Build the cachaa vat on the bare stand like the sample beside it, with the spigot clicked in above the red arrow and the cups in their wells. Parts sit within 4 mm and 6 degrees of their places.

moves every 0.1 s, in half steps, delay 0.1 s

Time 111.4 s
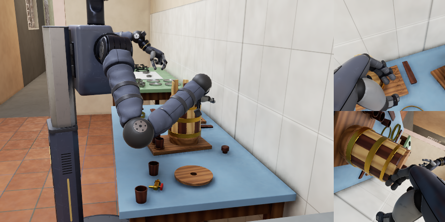C517 R547582559563540567423519561054t515512624i524581625m507581626r490540566l479539559e485584462 L492562679512590457403501475026t514474625i524432626m506433625r490460567l479461560e382527696

B500500478
L502500498 B500500473
R500500498 B500500466
B500500460
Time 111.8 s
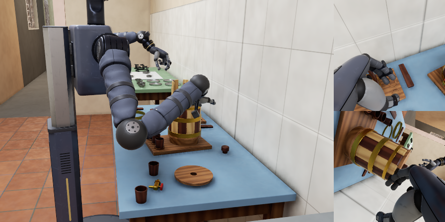C517 R547582552567540563427519566054t515512624i524581625m507581626r490540566l479539559e479584459 L499562675510590457402501480026t514474625i524432626m506433625r490460567l479461560e390527698

B500500455
L502498498 B500500450
R500500498 B500500444
B500500439
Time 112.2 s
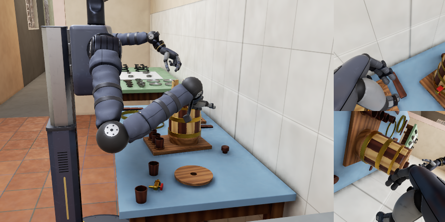C517 R544582535575540554436519575054t515512624i524581625m507581626r490540566l479539559e465584452 L513562663504590456400501493026t514474625i524432626m506433625r490460567l479461560e409527701

B500500435
B500500431
B500500427
R500500498 L500500498 B500500424
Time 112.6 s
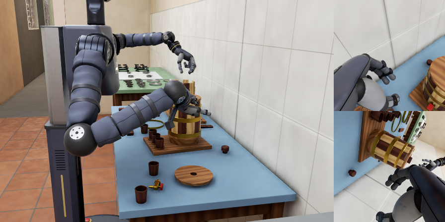C517 R537582512583540538452519585054t515512624i524581625m507581626r490540566l479539559e443584445 L531562643495590456401501513026t514474625i524432626m506433625r490460567l479461560e436527701

B500500421
B500500418
B500500416
R500500500500502500500 B500500415
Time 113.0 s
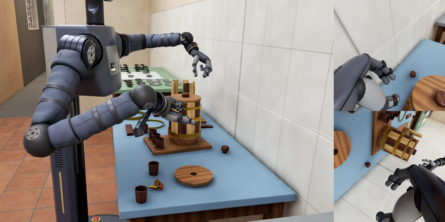C517 R522582486590540518473519594054t515512624i524581625m507581626r490540566l479539559e416584443 L547562615485590458406501535026t514474625i524432626m506433625r490460567l479461560e468527693

B500500414
B500500413
B500500413
B500500414
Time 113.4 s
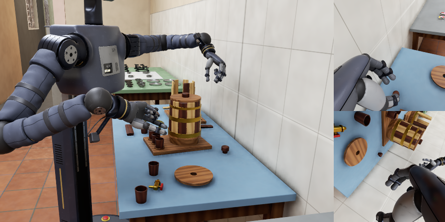C517 R500582462592540493499519598054t515512624i524581625m507581626r490540566l479539559e386584448 L557562581475590463419501558026t514474625i524432626m506433625r490460567l479461560e500527676

B500500415
B500500417
B500500419
B500500421
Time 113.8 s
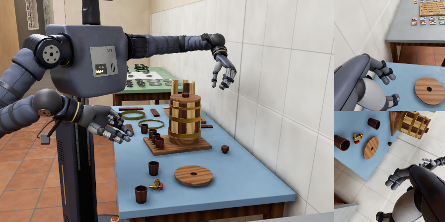C517 R473582445587540471523519595054t515512624i524581625m507581626r490540566l479539559e359584460 L557562546467590471436501577026t514474625i524432626m506433625r490460567l479461560e527527652

B500500424
B500500428
B500500432
B500500436
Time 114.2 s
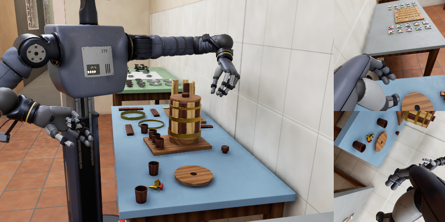C517 R445582436578540452544519588054t515512624i524581625m507581626r490540566l479539559e337584477 L550562515461590479455501589026t514474625i524432626m506433625r490460567l479461560e545527626

B500500441
L500500502 B500500446
B500500451
B500500456
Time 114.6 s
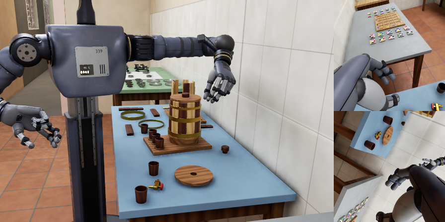C517 R422582434568540438559519578054t515512624i524581625m507581626r490540566l479539559e324584493 L540562492458590486472501596026t514474625i524432626m506433625r490460567l479461560e555527602

R502498502 B500500462
B500500469
R502500500500498500500 L502500502 B500500475
B500500481
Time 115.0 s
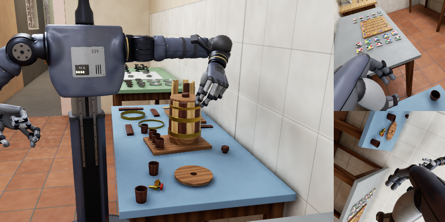C517 R408582435561540431568519571054t515512624i524581625m507581626r490540566l479539559e316584505 L531562479456590491483501599026t514474625i524432626m506433625r490460567l479461560e559527586

B500500487
L502500502 B500500494
B497500499
B490500501
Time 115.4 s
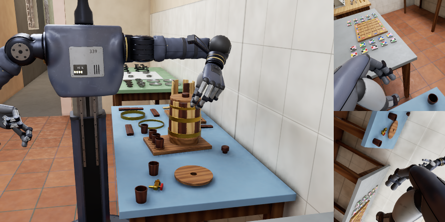C517 R402582435558540429571519568054t515512624i524581625m507581626r490540566l479539559e314584509 L528562474456590493487501599026t514474625i524432626m506433625r490460567l479461560e559527581

R500498502 B481500500
B471500500
L496496506 B463500500
B455500501
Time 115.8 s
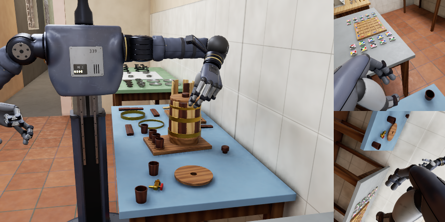C517 R400582441558540429570519568054t515512624i524581625m507581626r490540566l479539559e312584516 L526563481456589493487501599026t514474625i524432626m506433625r490460567l479461560e557527588

B448500500
B442500500
B438500500
B434500501
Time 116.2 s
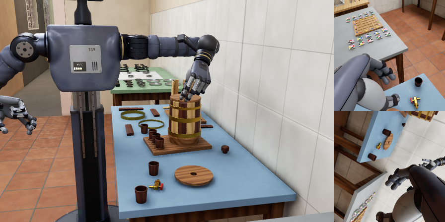C517 R394582462558540429570519568054t515512624i524581625m507581626r490540566l479539559e305584536 L519563502456590493487501599026t514474625i524432626m506433625r490460567l479461560e550527609

B431500500
B429500500
B429500500
B431500501
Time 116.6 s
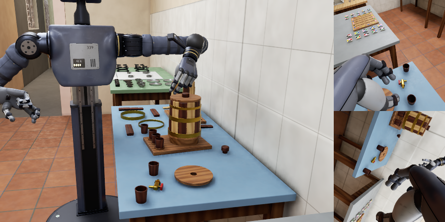C517 R385582490558540429570519568054t515512624i524581625m507581626r490540566l479539559e296584564 L510562530456590493487501599026t514474625i524432626m506433625r490460567l479461560e541527637

B433500501
B437500500
B442500500
B448500500
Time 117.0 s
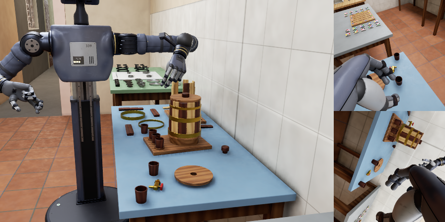C517 R376582518558539429570519568054t515512624i524581625m507581626r490540566l479539559e287584591 L501562558456590493487501599026t514474625i524432626m506433625r490460567l479461560e532527664

B454500500
B462500500
B470500500
R502502496 B479500500
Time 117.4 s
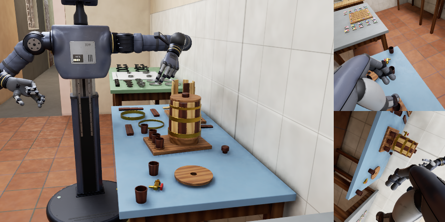C517 R369582538558539429570519568054t515512624i524581625m507581626r490540566l479539559e281584610 L495562577456590493487502599026t514474625i524432626m506433625r490460567l479461560e526527683

B489500500
B497500502
B500500506
B500500513
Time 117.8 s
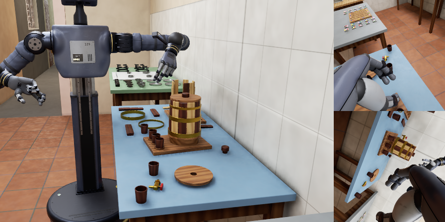C517 R368582543558539429570519569054t515512624i524581625m507581626r490540566l479539559e279584616 L493562583456590493487502599026t514474625i524432626m506433625r490460567l479461560e524527689

B500500521
R500498504 L500498506 B500500529
B500500535
R502500500 B500500542
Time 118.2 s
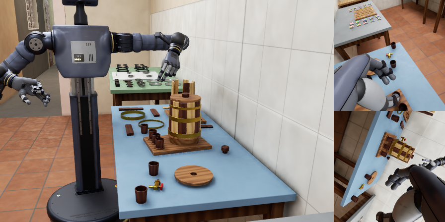C517 R375582542562539433566519572054t515512624i524581625m507581626r490540566l479539559e282584610 L498562589457590491481501598026t514474625i524432626m506433625r490460567l479461560e523527697

B500500548
R502500500 L500500502 B500500554
B500500559
B500500564
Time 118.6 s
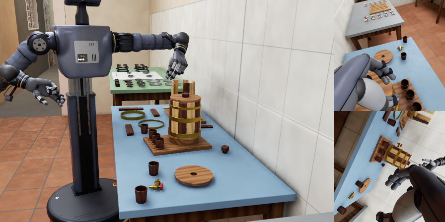C517 R393582542571540442555519581054t515512624i524581625m507581626r490540566l479539559e292584596 L508562605458590485468501595026t514474625i524432626m506433625r490460567l479461560e517527716

B500500569
B500500573
L500500502 B500500577
B500500580
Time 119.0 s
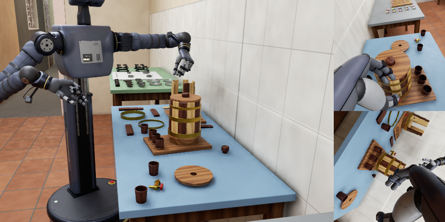C517 R419582546581540458538519591054t515512624i524581625m507581626r490540566l479539559e308584579 L518562632462590476449501586026t514474625i524432626m506433625r490460567l479461560e505527742

R500500502 B500500582
B500500584
B500500585
R500498500 B500500586
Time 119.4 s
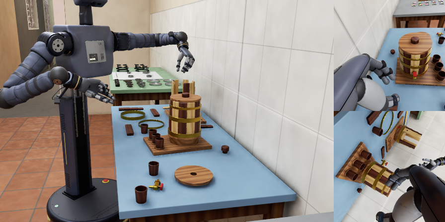C517 R447582558589540478515519597054t515512624i524581625m507581626r490540566l479539559e332584563 L523562665469590468430501571026t514474625i524432626m506433625r490460567l479461560e483527769

B500500586
B500500585
B500500583
B500500581
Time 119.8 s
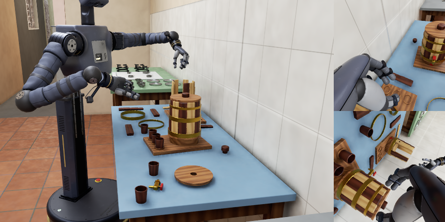C517 R473582577592540502490519598054t515512624i524581625m507581626r490540566l479539559e361584553 L519562701478590461414501551026t514474625i524432626m506433625r490460567l479461560e454527791

B500500578
B500500575
B500500571
B500500567
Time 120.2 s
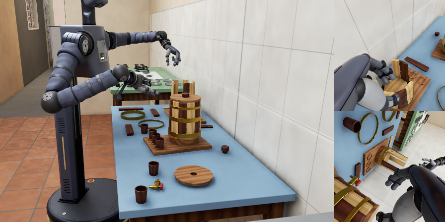C517 R492582600589540523467519593054t515512624i524581625m507581626r490540566l479539559e389584550 L508562731488590457404501530026t514474625i524432626m506433625r490460567l479461560e424527803

B500500561
B500500556
R498500498 B500500550
L502500498 B500500544
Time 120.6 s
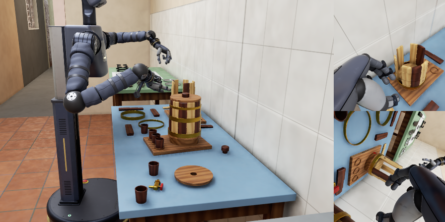C517 R503582622583540539451519585054t515512624i524581625m507581626r490540566l479539559e411584553 L494562753496589456401501511026t514474625i524432626m506433625r490460567l479461560e398527808

B500500537
B500500531
B500500524
R500500498 B500500516
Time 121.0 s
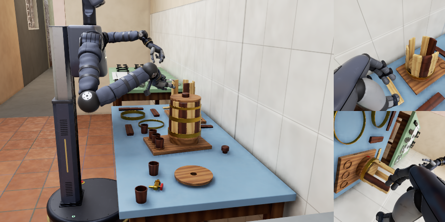C517 R507582636578540549441519578054t515512624i524581625m507581626r490540566l479539559e424584557 L484562765501590455400501500026t514474625i524432626m506433625r490460567l479461560e382527809

R500500496 L502498498 B500500509
hold
hold
hold
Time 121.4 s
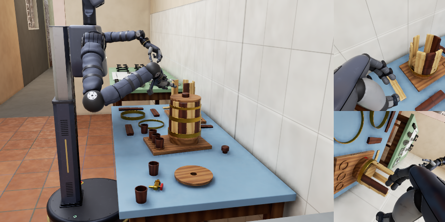C517 R508582639576540551438519576054t515512624i524581625m507581626r490540566l479539559e427584558 L481562768503590456400501496026t514474625i524432626m506433625r490460567l479461560e378527809

hold
L509502489502504500500
L522504475504508498500
L541506453508516498500
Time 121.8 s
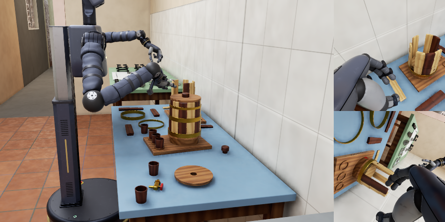C517 R508582639576540551439519577054t515512624i524581625m507581626r490540566l479539559e427584558 L482562766502590456400502498026t514474625i524432626m506433625r490460567l479461560e379527809

L558506436514522495500
L575506419516530493500
L584508407518532493500
L586508403518534493500e639496471
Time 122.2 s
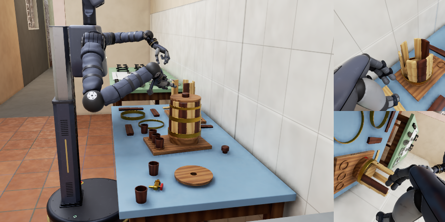C517 R508582639576540551439519577054t515512624i524581625m507581626r490540566l479539559e427584558 L496564752498594465402505517026t514474625i524432626m506433625r490460567l479461560e397528809

L586506401518534493500e636492460
L584506403519534491500e627492446
L584512403519534491500e622496436
L586518405519534491500e619500423
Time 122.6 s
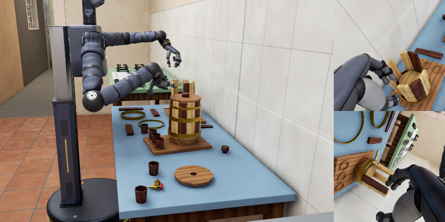C517 R508582639576540551439519577054t515512624i524581625m507581626r490540566l479539559e427584558 L514566732496598480409505542026t514474625i524432626m506433625r490460567l479461560e426527801

L584526405518534493500e609504413
L579536411518532493500e597510410
L571542418515530491500e581512411
L556544434514526493500e563518420
